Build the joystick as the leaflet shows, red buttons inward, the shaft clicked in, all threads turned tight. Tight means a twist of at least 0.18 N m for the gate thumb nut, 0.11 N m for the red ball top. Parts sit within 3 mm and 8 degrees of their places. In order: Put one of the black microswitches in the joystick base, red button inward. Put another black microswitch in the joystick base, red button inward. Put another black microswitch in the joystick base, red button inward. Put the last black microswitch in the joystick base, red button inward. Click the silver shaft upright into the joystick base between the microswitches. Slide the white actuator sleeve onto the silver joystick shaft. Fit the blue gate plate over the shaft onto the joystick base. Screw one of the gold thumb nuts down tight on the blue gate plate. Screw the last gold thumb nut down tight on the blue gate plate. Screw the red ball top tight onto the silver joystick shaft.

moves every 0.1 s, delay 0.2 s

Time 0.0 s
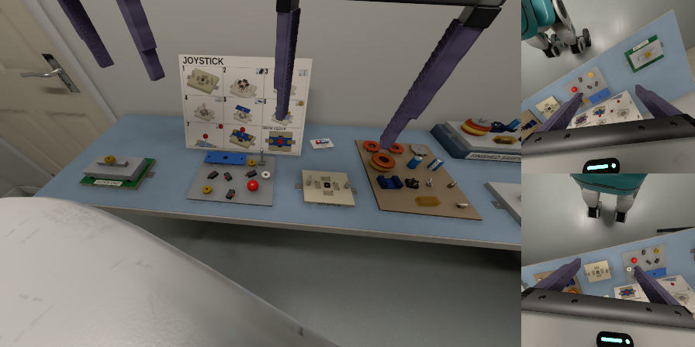C549 R522538298500600500411500545128e575484246 L438533335500600500411500545128e396481275

hold
B501500504
B503500514
B505500528
L499500500 B508500541
R499500500 B510501553
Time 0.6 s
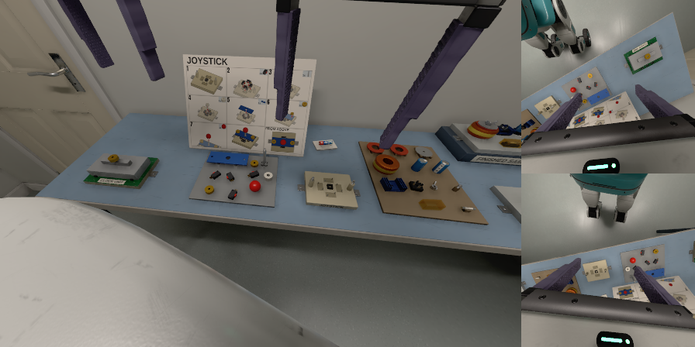C549 R522538298500600500411500545128e575484246 L438533335500600500411500545128e396481275

R499500501 L499500500 B512501562
B513501569
R499500500 L499501500 B514501573
B514501574
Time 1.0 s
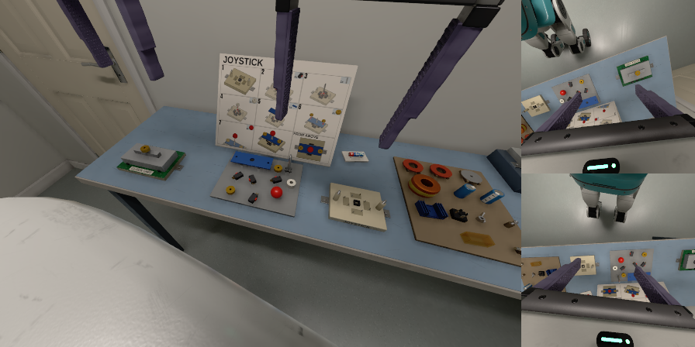C549 R522538298500600500411500545128e574484246 L438533335500600500411500545128e396481275

B513501571
B512501567
B511500560
B509500550
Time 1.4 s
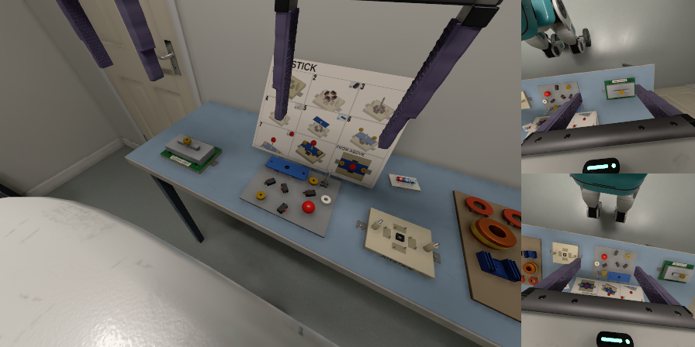C549 R522538298500600500411500545128e574484246 L438533335500600500411500545128e396481275

B507500538
L501499500 B505500525
R501500500 B503500512
R502500499 L502500500
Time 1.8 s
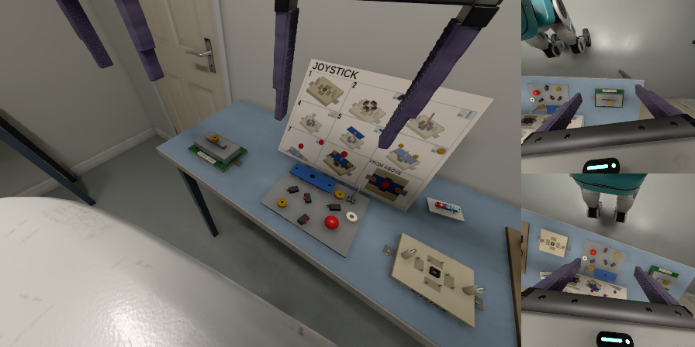C549 R522538298500600500411500545128e574484246 L438533335500600500411500545128e396481275

L501500500
R500500500
hold
hold
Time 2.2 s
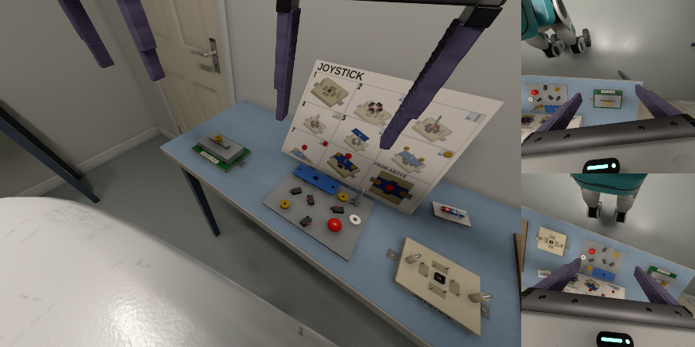C549 R522538298500600500411500545128e575484246 L438533336500600500411500545128e396481275

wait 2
R502502501500499500500
R507508504500497500500
R514516508500495500500e514515507
R521526511499492500500e521525511
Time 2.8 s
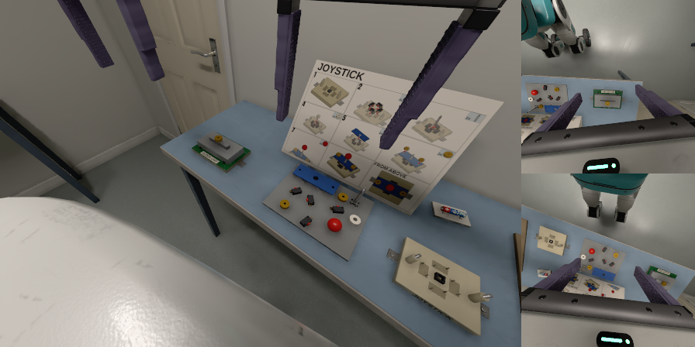C549 R524539298500600500410500543128e576485246 L438533336500600500411500545128e396481275

R528535513499489501500e526532512
R531541514500487501500e530538511
R532546512500487500500e530542509
R531547510501488499500e527543506
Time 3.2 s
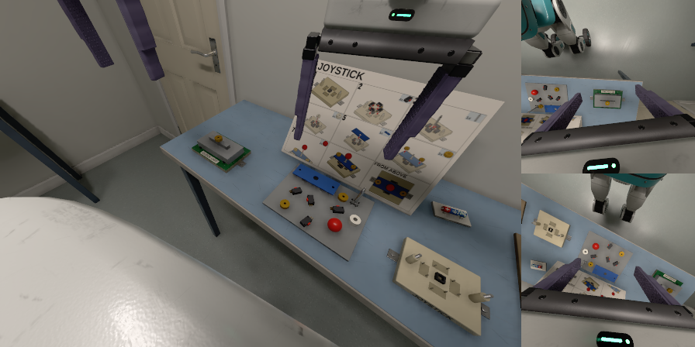C549 R535553304499600499404499528128e587499251 L438533336500600500411500545128e396481275

R528545507501489499500e524542503
R523539504500491500500e519535500
R517530502500493500500e514526498
R511519501501495499500e508518499
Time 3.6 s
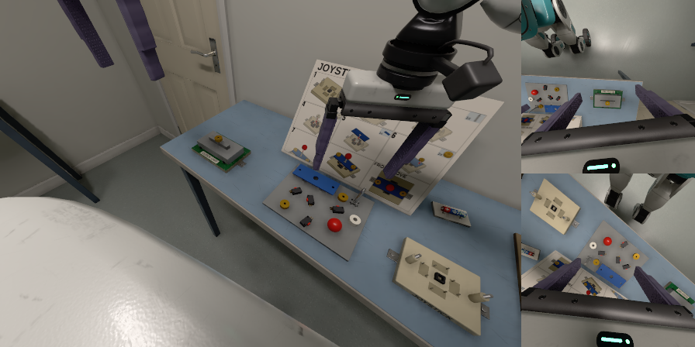C549 R547573307499600499401499512128e597516253 L438533336500600500411500545128e396481275

R505508500
R501502500
hold
hold
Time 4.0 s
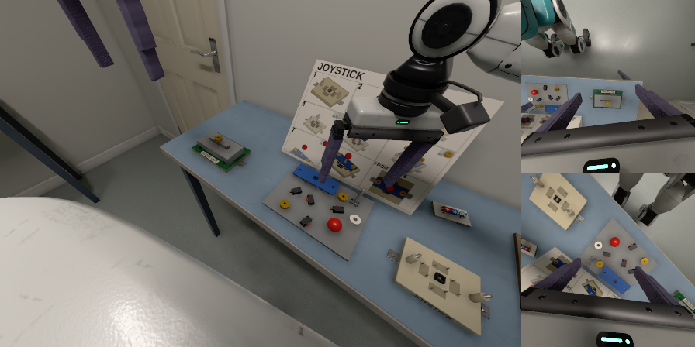C549 R550578307500600500400500507128e600521252 L438533336500600500411500545128e396481275

R500507500500500500460
R500516499500500500460
R501529499499500500460
R501539500
R500539500500500501460
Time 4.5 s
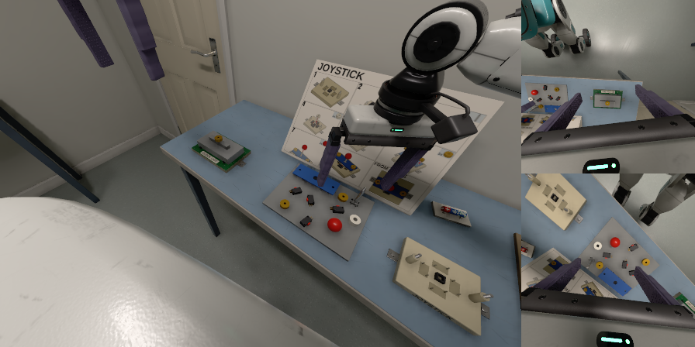C549 R550585307500600500400500507118e600525252 L438533336500600500411500545128e396481275

R500533500500500501460
R500522500500500500460
R500513500500500500476
R500506500
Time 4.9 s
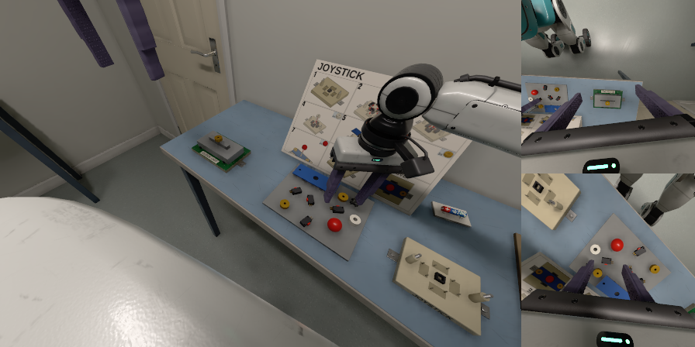C549 R550599307500600499400500507048e601532253 L438533336500600500411500545128e396481275

hold
hold
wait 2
R500504500500501499500
R500510500
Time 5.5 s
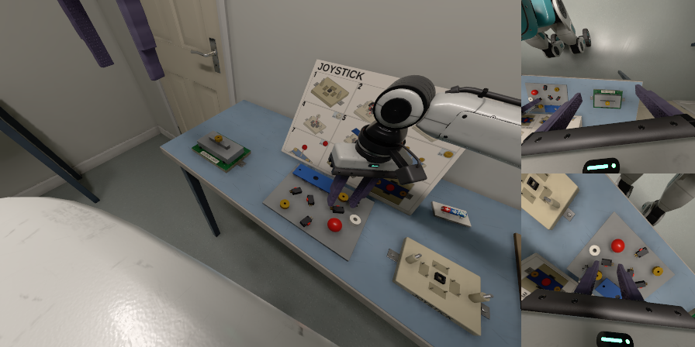C549 R550601307499600499400499507043e602533253 L438533336500600500411500545128e396481275

R500516500e501503499
R501518500
R501514500
R500509499
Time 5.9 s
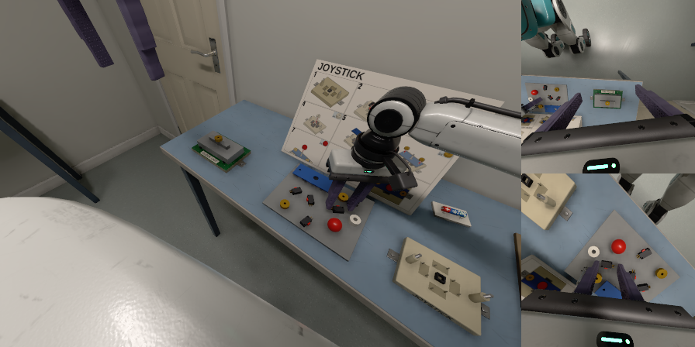C549 R550607307500600499400500508043e601535253 L438533336500600500411500545128e396481275

R500504500501500500500
hold
R500500500
R500500500500500500476
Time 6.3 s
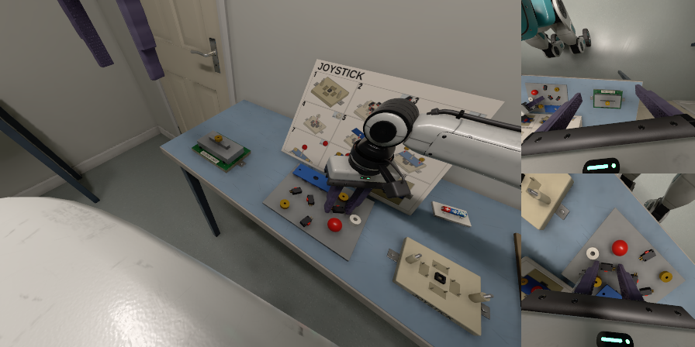C549 R550609307500600500400500508043e602536253 L438533336500600500411500545128e396481275

hold
hold
hold
hold
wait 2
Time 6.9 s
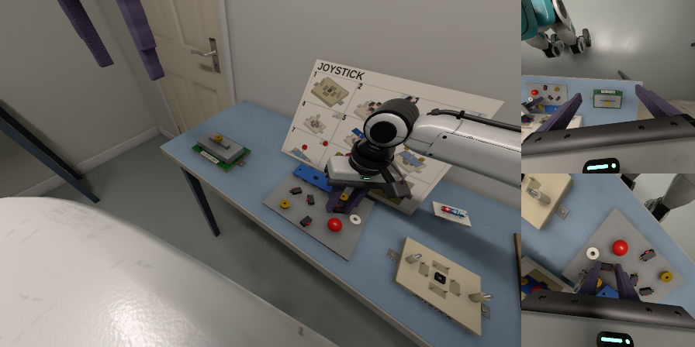C549 R550609307500600500400500508034e602536253 L438533336500600500411500545128e396481275

hold
R500493500
R500485499
R503472496500501500500
R507464491500503500500
R516468480500508500500
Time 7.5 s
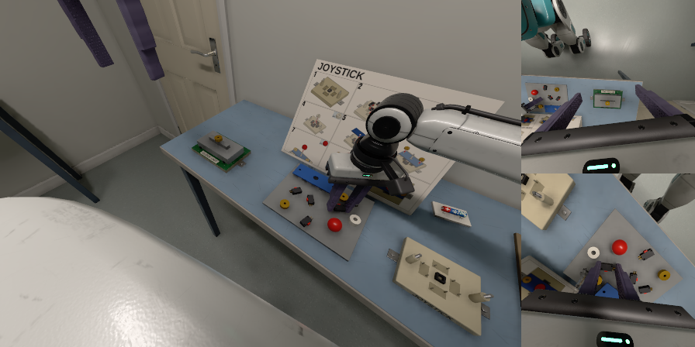C549 R551605307500600500400500508034e602533252 L438533336500600500411500545128e396481275

R525479469499512500500
R530490462499514500500e529492464
R531497460499514500500
R531500460499515500500
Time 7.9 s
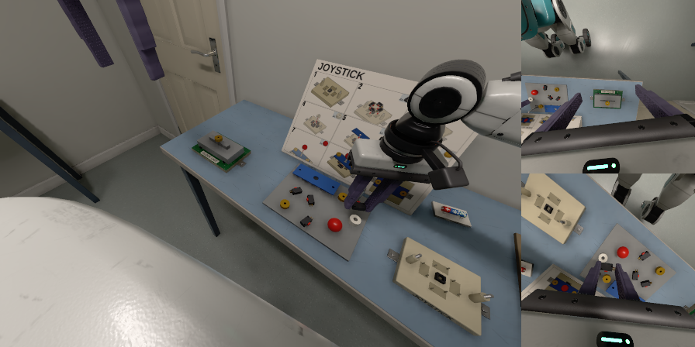C549 R559593297500600501402500522034e613528240 L438533336500600500411500545128e396481275

R532501460499515500500
R532501460499515500500
R531501460499514500500
R530506462499514500500
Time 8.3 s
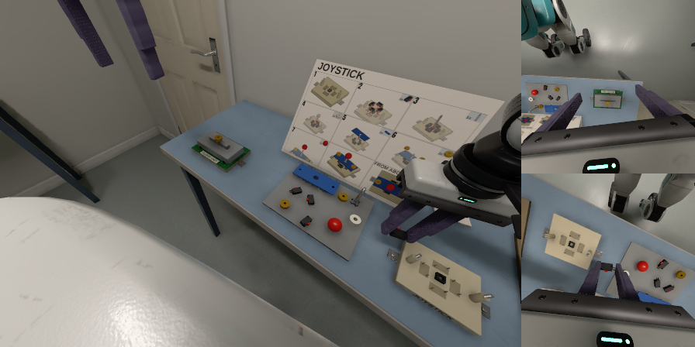C549 R573592279500600501410500543034e624529220 L438533336500600500411500545128e396481275

R527513466499513500500
R519520476499508500500
R511524487499504500500e502507483
R504520495499502500500e501502493
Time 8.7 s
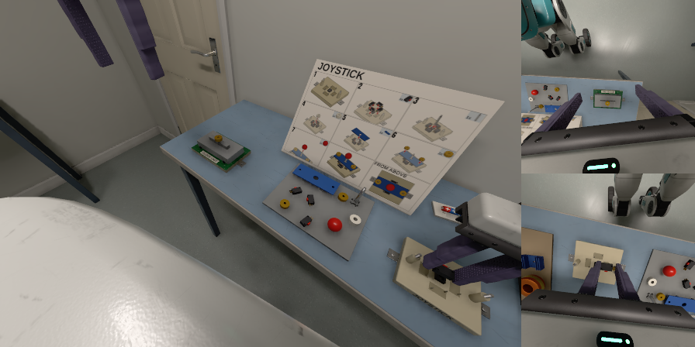C549 R585596264500600500420500560034e628533201 L438533336500600500411500545128e396481275

R501512499e501502497
R500505500
hold
hold
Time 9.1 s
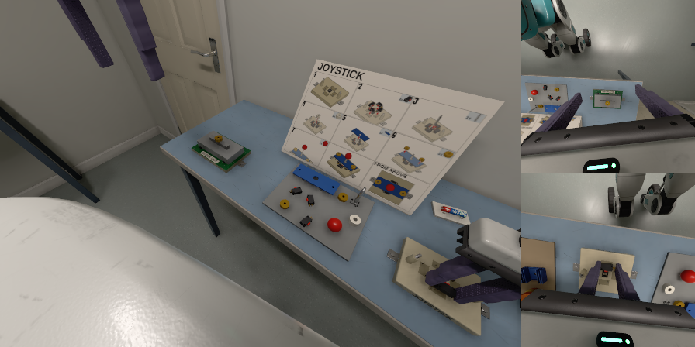C549 R587604261500600499422500562034e628534199 L438533336500600500411500545128e396481275

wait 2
R500503500
R501505500501500499500
R501506500
R500506500500501500500
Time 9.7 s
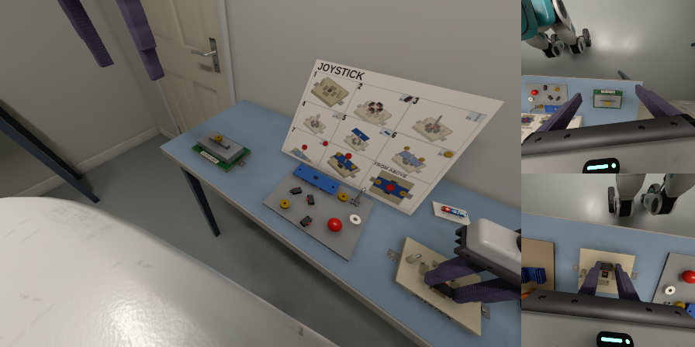C549 R587605262500600499422500562034e628535199 L438533336500600500411500545128e396481275

R500506500
R500505500
hold
hold
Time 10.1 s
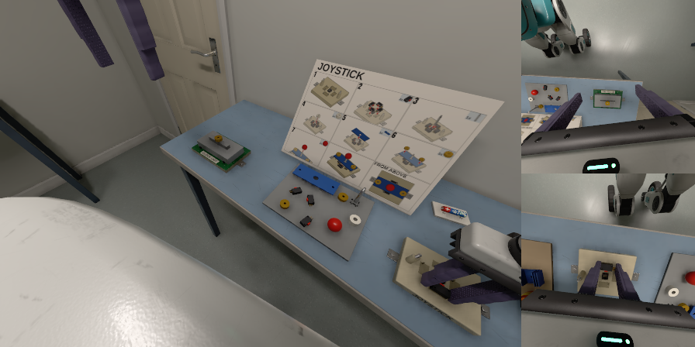C549 R587607262500600500422500563034e628536199 L438533336500600500411500545128e396481275

hold
R500501500500500500510
R500501500500500500506
hold
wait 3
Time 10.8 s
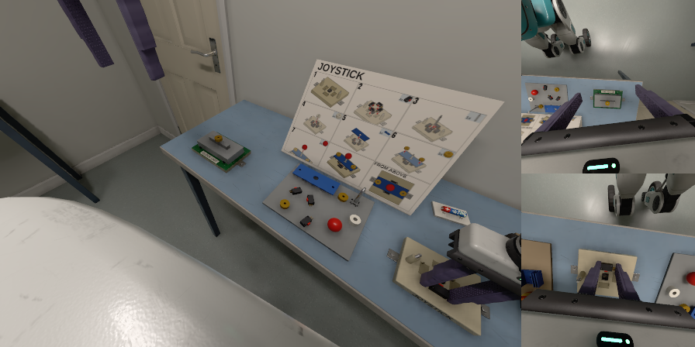C549 R587607262500600500422500563044e628536199 L438533336500600500411500545128e396481275

hold
hold
R500496500
R500490500
R497480503500498500500
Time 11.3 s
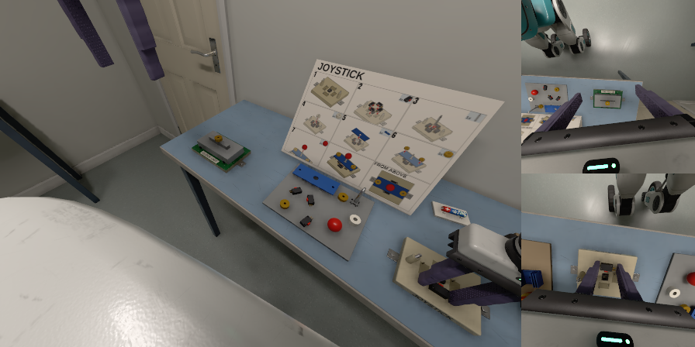C549 R587607262500600500422500563040e628536199 L438533336500600500411500545128e396481275

R491469509500496500500
R482469518500492500504
R472479527500488500500
R466490533500485500500e487490551
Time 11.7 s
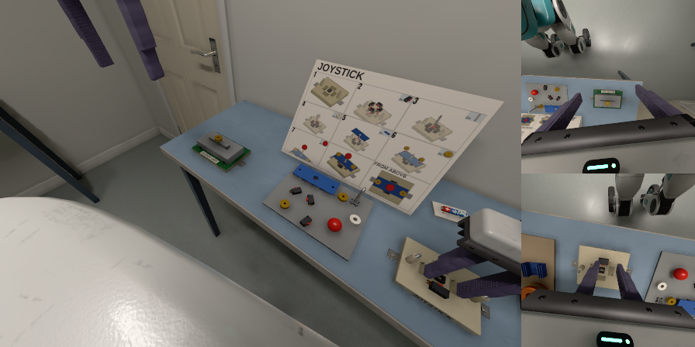C549 R583596266500600500418500557040e627532205 L438533336500600500411500545128e396481275

R464497535500484500500e483493552
R463500535500484501500e480496549
R463501535500484501500
R463500535501484500500
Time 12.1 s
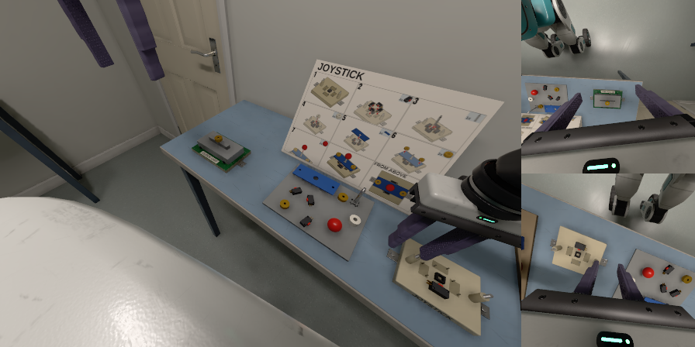C549 R567593280500600499407500537044e620529228 L438533336500600500411500545128e396481275

R463500535501484500500
R463500535501485501500
R463500535501485501500
R463500536501484500500e463498534
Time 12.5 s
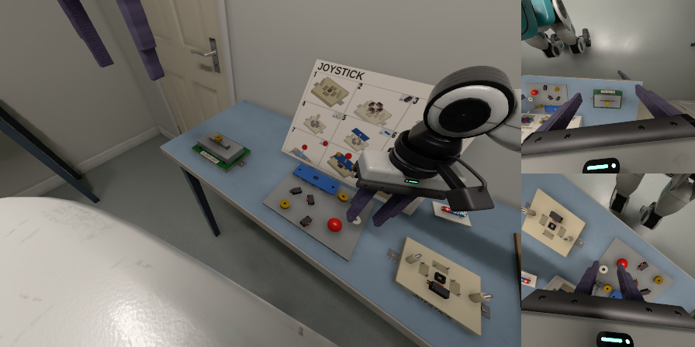C549 R551593296500600499401500513044e607529247 L438533336500600500411500545128e397481275

R463500536501484500500e461498531
R464501535501484500500e459500528
R466504534501485500500e459503524
R471508529501487500500e463505519
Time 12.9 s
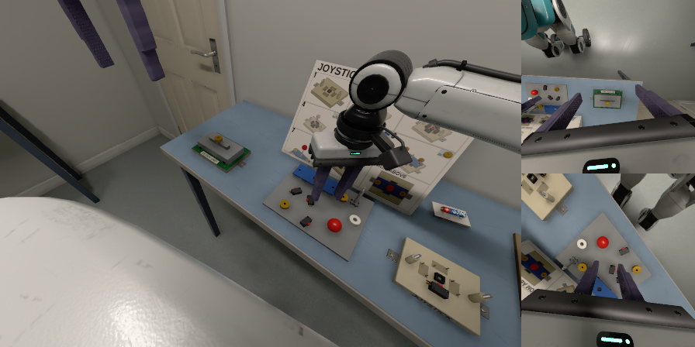C549 R535594311500600499401500489044e590529261 L438533336500600500411500545128e396481275

R479515521501491500500e474509512
R488517513501495501500e485509507
R496514506
R499509502501499500500
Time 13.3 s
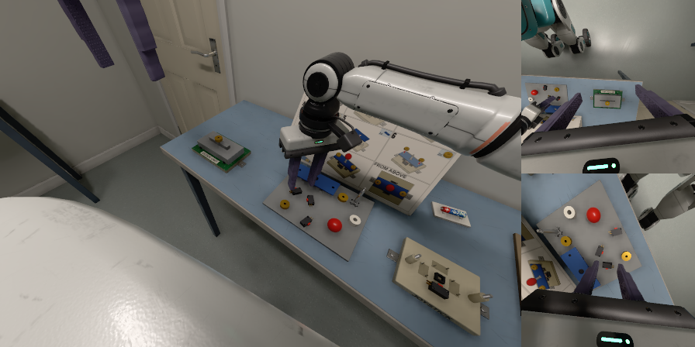C549 R525599320500600499403500475044e577532267 L438533336500600500411500545128e396481275

hold
hold
hold
hold
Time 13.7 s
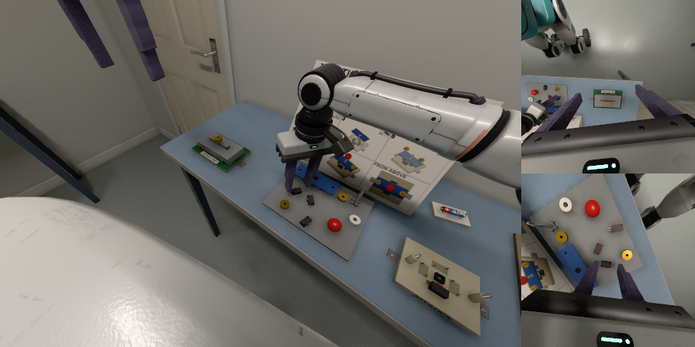C549 R524601321500600500404500474044e576533267 L438533336500600500411500545128e396481275

hold
R501504500
R501510500
R501516500
R501518501
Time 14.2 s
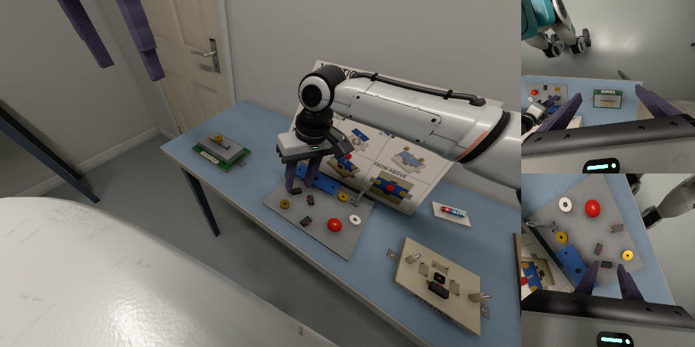C549 R525603321500600500403500474044e577534267 L438533336500600500411500545128e396481275

R500514501
R499509500
hold
hold
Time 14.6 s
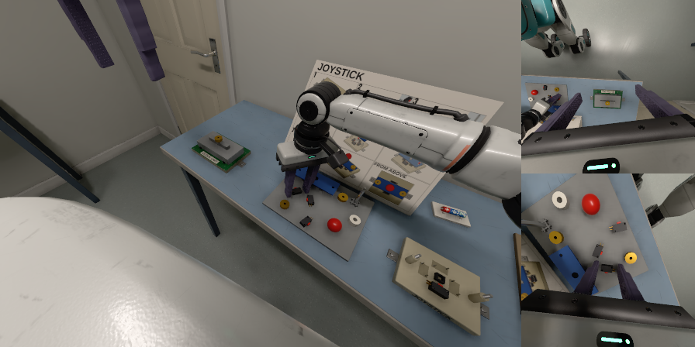C549 R525609321500600500403500474044e576538267 L438533336500600500411500545128e396481275

R500500500500500500476
hold
hold
hold
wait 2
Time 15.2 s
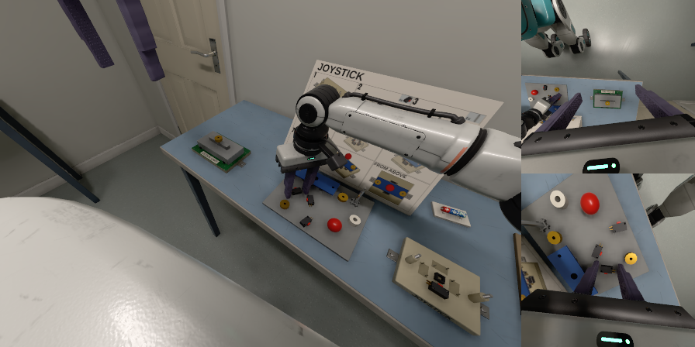C549 R525610321500600500403500474034e576538267 L438533336500600500411500545128e396481275

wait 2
R500493500
R501484500
R505471497500499500500
R510463491500497500500
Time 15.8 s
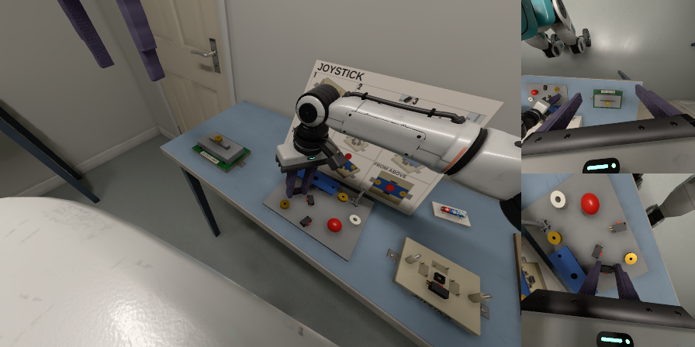C549 R525608321500600500403500474034e577536267 L438533336500600500411500545128e396481275

R521468482500494500500e527482487
R532480473499492500500e537487481
R538491468499491500500e543495475
R540498467499490500500e542500472
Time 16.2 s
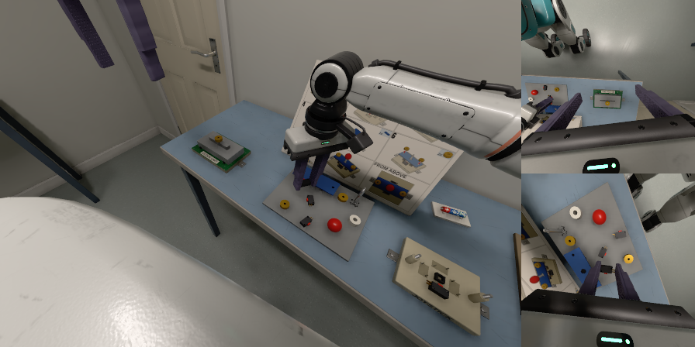C549 R532594315500600501405501468034e588529262 L438533336500600500411500545128e396481275

R540501466499490500500e540501469
R540501466499490500500e538502466
R540500466499490500500e535501463
R540501466498490500500
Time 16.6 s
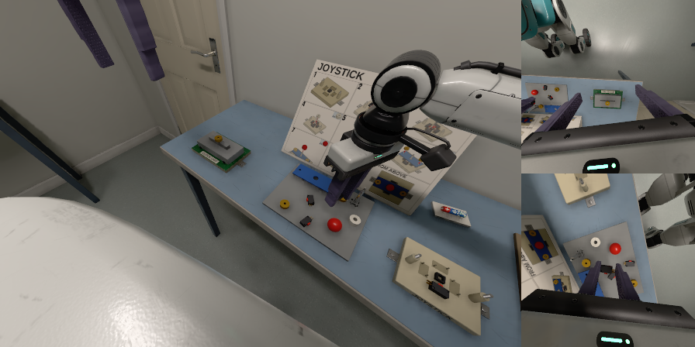C549 R549593301500600501411501454034e606529248 L438533336500600500411500545128e396481275

R540501467499490500500
R540500467499490500500
R540500466499490499500
R540500466499491499500
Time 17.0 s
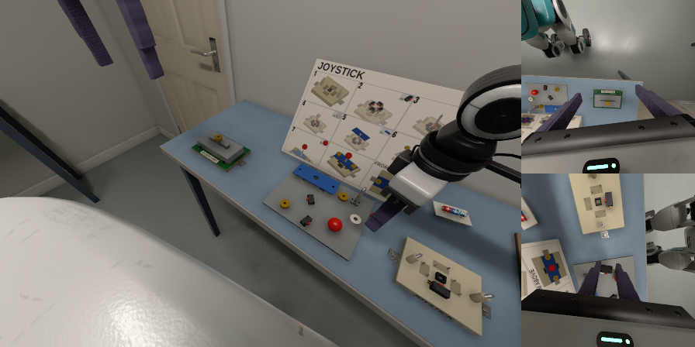C549 R566592287499600501419500441034e620530229 L438532336500600500411500545128e397481275

R540501467499491500500e516500451
R540502467499490500500
R538506469500490499500
R534512471500491499500
